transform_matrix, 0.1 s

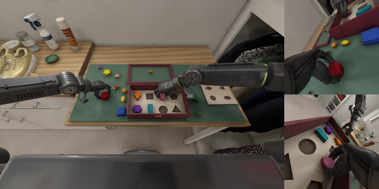R 434 -111 42, 15 1 -99, -1 100 1, 28, tips 11 18 104, 20 59 105, 5 60 105, -8 36 47, -18 35 43. L 443 210 34, 0 0 -100, -69 73 0, 41, tips 13 -11 105, 21 -64 105, 5 -65 105, -8 -35 47, -19 -35 43. Base. Head 0 57. Camera 123 0 538, 54 0 -84, 0 -100 0
right matrix: -0.989 -0.007 0.146 0.434 -0.006 1.000 0.010 -0.111 -0.146 0.009 -0.989 0.042; gripper: 0.028; thumb: 0.011 0.018 0.104; index: 0.020 0.059 0.105; middle: 0.005 0.060 0.105; ring: -0.008 0.036 0.047; little: -0.018 0.035 0.043
left matrix: -0.725 -0.689 -0.001 0.443 -0.689 0.725 -0.002 0.210 0.002 0.000 -1.000 0.034; gripper: 0.041; thumb: 0.013 -0.011 0.105; index: 0.021 -0.064 0.105; middle: 0.005 -0.065 0.105; ring: -0.008 -0.035 0.047; little: -0.019 -0.035 0.043
base: 0.000 0.000 0.000
head: -0.001 1.000

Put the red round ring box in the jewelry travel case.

right matrix: -0.990 -0.007 0.143 0.433 -0.006 1.000 0.009 -0.111 -0.144 0.008 -0.990 0.043; gripper: 0.013; thumb: 0.014 0.030 0.102; index: 0.019 0.053 0.104; middle: 0.006 0.055 0.103
left matrix: -0.725 -0.688 -0.001 0.443 -0.688 0.725 -0.002 0.210 0.002 -0.001 -1.000 0.034; gripper: 0.026; thumb: 0.013 -0.023 0.103; index: 0.019 -0.058 0.105; middle: 0.005 -0.059 0.104; little: -0.018 -0.035 0.043
